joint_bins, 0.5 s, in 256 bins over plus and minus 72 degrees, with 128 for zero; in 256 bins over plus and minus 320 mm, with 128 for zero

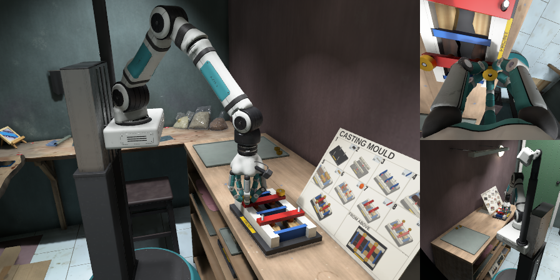R joints 43 37 101 0 42 166, 456 -373 88, 0 0 -100, -88 48 0, 26, tips 0 -20 147, 20 -7 147, 13 17 147, -12 17 147, -20 -6 147. Torso joints 713. Base. Camera 294 -1234 584, 6 94 -33, 100 -7 -3

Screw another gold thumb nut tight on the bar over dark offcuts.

128 128 128 128 128 128 62 128 125 128 131 127 128 130 130 128 126 130 128 125 127 128 128 128 128 128
